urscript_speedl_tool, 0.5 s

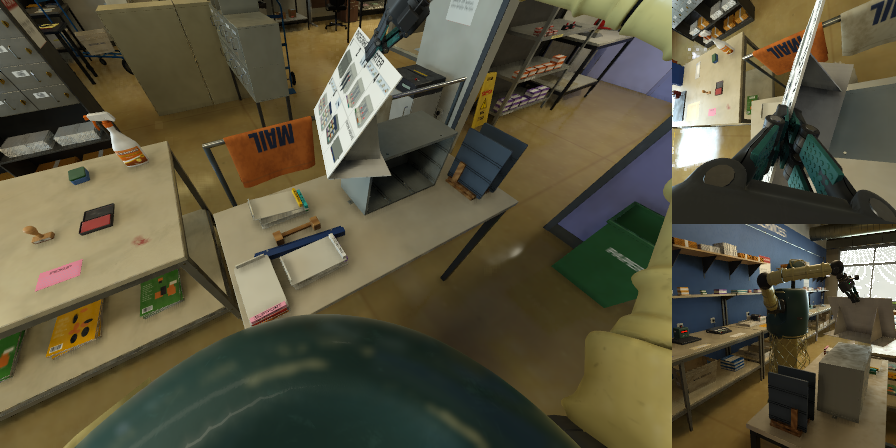R 98 194 746, -58 79 22, 82 56 14, 3. Base. Head 8 51. Camera 765, 0 78 62, 100 0 0

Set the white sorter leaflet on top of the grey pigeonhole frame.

speedl(in_tool([0.058, 0.092, -0.079, -0.22, 0.37, 0.54]), a=5)
rq_move(255)
set_base([0.000, 0.000, 0.000])
set_head([0.00, 0.00])
